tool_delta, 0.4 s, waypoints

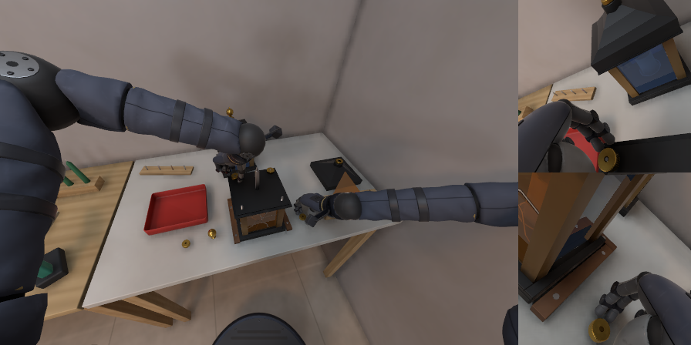R 165 575 347, -4 100 0, -45 -1 89, 34, tips 15 22 124, 24 71 125, 7 72 125, -10 40 66, -21 39 59. L -77 410 401, 0 100 0, 64 0 -77, 32, tips 15 -23 125, 24 -70 126, 6 -70 125, -10 -41 66, -21 -39 59. Base. Head 0 45. Camera 590, 0 70 71, 100 0 0

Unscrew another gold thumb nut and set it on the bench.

R500500500500500500501t500500500i500500500m500500500r500500500l500500500 L500500500500500597499t500500500m500501500l500499499 B500500500 E500500
